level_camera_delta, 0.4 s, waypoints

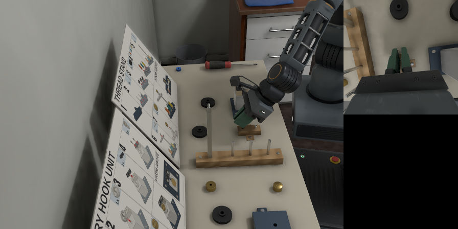R 152 756 872, -62 79 0, 1 1 100, 8. Base. Camera 807, -5 63 77, 100 8 0

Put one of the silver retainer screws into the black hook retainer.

R509448541500550499492 B500500500
